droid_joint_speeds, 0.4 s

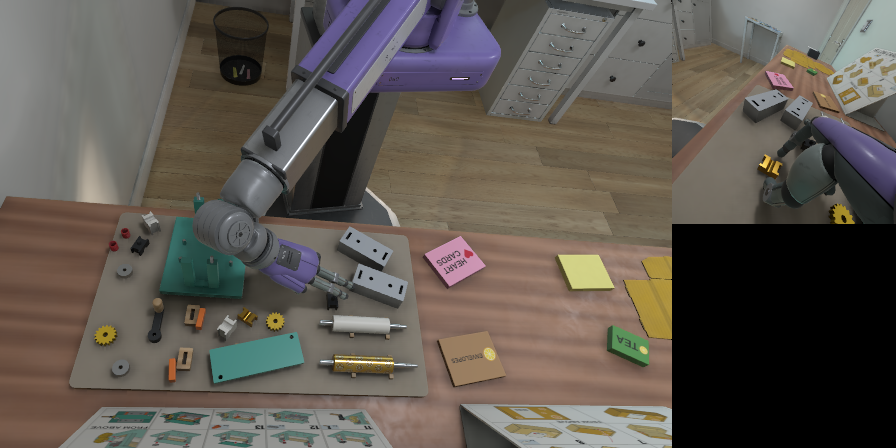R joints 44 73 124 30 -100 -108, 448 -273 30, -24 11 -96, 40 92 0, 72, tips 20 23 122, 21 72 123, 4 150 97, -18 141 93, -17 29 64. Torso joints 697. Base. Camera 836 -427 766, -52 28 -81, 23 96 18

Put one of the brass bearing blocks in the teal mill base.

[0.00, -0.04, 0.009, 0.00, 0.03, -0.02, 0.22, 0.000, 0.000, 0.000, 0.000, 0.000, 0.000, 0.000, 0.000, 0.000, 0.000, 0.000, 0.000, 0.000, 0.000, 0.000, 0.000, 0.000, 0.000, 0.000]
